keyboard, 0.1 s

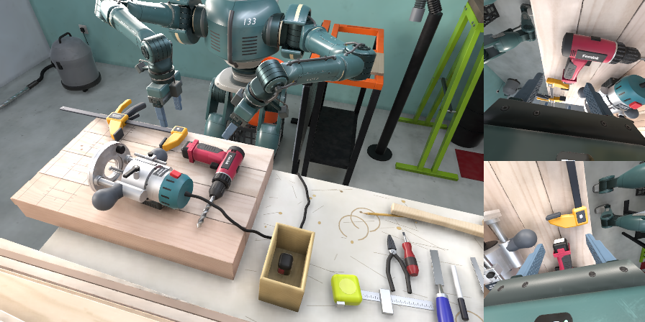R -217 580 791, 2 100 0, 34 -1 94, 80. L -26 568 720, -45 87 21, -41 1 -91, 80. Camera 803, 0 70 71, 100 1 0

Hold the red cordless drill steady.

esc
